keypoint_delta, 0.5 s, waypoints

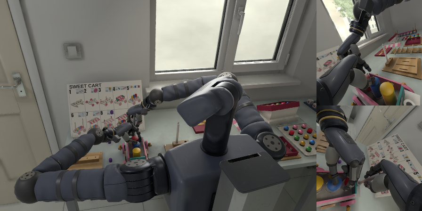R -105 715 950, -4 100 3, -94 -5 34, 4, tips 16 35 125, 24 54 126, 6 54 126, -10 42 58, -21 41 53. L -86 732 872, 55 81 21, -42 48 -77, 9, tips 16 -30 124, 15 -65 125, 7 -43 75, -10 -40 66, -22 -39 60. Base. Camera 868, 1 53 85, 100 -2 0

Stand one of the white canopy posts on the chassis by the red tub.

R500499500494499501503500498t500505498i499496498m500497499r500500501l501500500 L499506501492510480509492512t494520501i500500500m500500500r500500500l501500499 B500500500
